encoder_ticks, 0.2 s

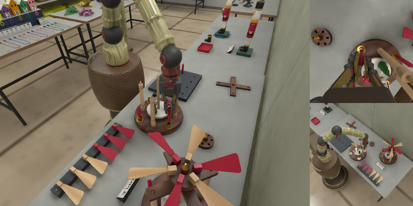R joints 28 18 29 86 0 47 39, 559 -277 128, 0 0 -100, -92 -40 0, 12. Torso joints 194. Base. Camera 814 -846 726, -38 65 -66, 87 48 -3
2365,2248,2378,3025,2051,2586,2488,12,194,0,0,2048

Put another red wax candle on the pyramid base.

2365,2250,2380,3024,2051,2583,2488,0,194,0,0,2048
